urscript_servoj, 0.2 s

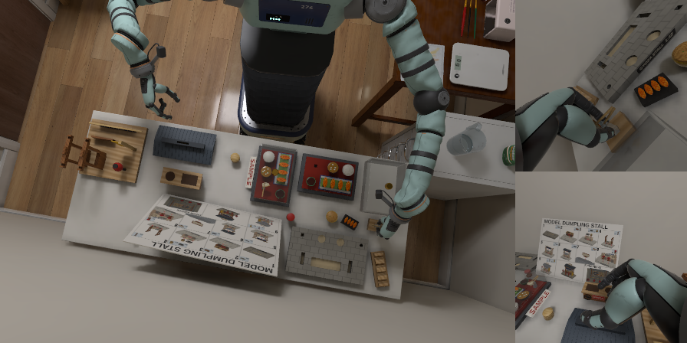R joints -6 62 32 136 100 -80 83, 389 -311 246, 17 64 -75, 97 -26 0, 26, tips 13 12 104, 12 66 105, 5 36 62. L joints 58 51 -43 56 82 -63 23, 653 371 44, -9 1 -100, -99 11 9, 0, tips 13 -31 104, 13 -49 105, 5 -37 60. Torso joints 241. Base. Camera 675 -34 1184, -14 -1 -99, -11 99 0
servoj([-0.0995, 1.0832, 0.5533, 2.3793, 1.7488, -1.3900, 1.4555]) # right
rq_move(172) # right
set_thumb([0.013, 0.012, 0.104]) # right
set_index([0.012, 0.066, 0.105]) # right
set_middle([0.005, 0.036, 0.062]) # right
servoj([1.0062, 0.8921, -0.7498, 0.9854, 1.4392, -1.0941, 0.3946]) # left
rq_move(255) # left
set_thumb([0.013, -0.031, 0.104]) # left
set_index([0.013, -0.049, 0.105]) # left
set_middle([0.005, -0.037, 0.060]) # left
set_torso([0.241])
set_base([0.000, 0.000, 0.0000])

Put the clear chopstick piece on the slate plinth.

servoj([1.0209, 0.9259, -0.7444, 1.0470, 1.4567, -1.1507, 0.4501]) # left
set_thumb([0.014, -0.037, 0.102]) # left
set_index([0.014, -0.042, 0.103]) # left
set_middle([0.005, -0.037, 0.057]) # left
